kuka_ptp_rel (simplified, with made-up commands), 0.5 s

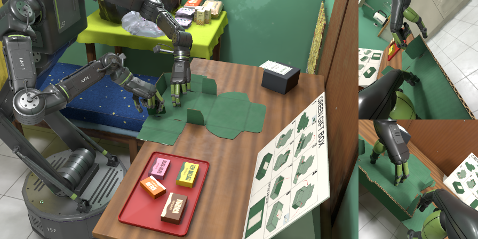R joints 37 45 -57 123 20 -74 55, 455 -140 845, 12 3 -99, 98 18 12, 48, tips 15 16 124, 24 78 125, 6 79 125, -10 40 66, -21 39 59. L joints 63 26 -77 79 85 -51 -44, 524 18 816, 15 -1 -99, -9 100 -2, 92, tips 14 8 124, 24 -100 126, 6 -99 125, -10 -40 65, -21 -39 58. Torso joints 407. Base. Camera 872 -1246 1615, -22 79 -57, 96 28 2

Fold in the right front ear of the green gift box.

R: PTP_REL {A1 2.53, A2 -6.87, A3 -1.01, A4 -1.81, A5 -1.16, A6 -8.46, A7 2.01}
R: GRIP(36.6)
R: SET_thumb({thumb_x 0.0, thumb_y 5.0, thumb_z 0.1})
R: SET_index({index_x -0.3, index_y -4.2, index_z 0.0})
R: SET_middle({middle_x 0.0, middle_y -6.3, middle_z -0.7})
L: GRIP(88.7)
